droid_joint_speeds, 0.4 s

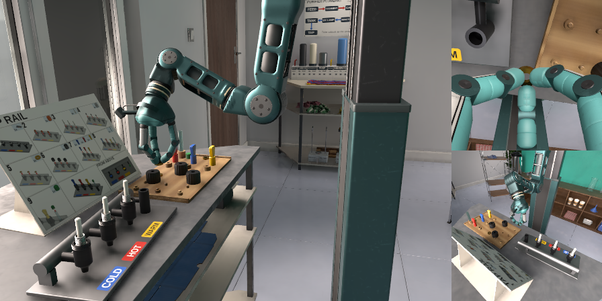R joints 9 1 117 39 -102 120, 396 15 134, 0 -1 -100, -43 -90 1, 8, tips 0 -12 151, 11 6 151, -11 6 151. Torso joints 741. Base. Camera 43 930 439, 18 -94 -29, -98 -18 -3

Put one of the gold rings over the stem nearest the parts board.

[-0.72, 0.17, 0.06, -0.28, 0.19, 0.66, 1.00, 0.000, 0.000, 0.000, 0.000, 0.000, 0.000, 0.000, 0.000, 0.000, 0.000, 0.000, 0.000, 0.000]
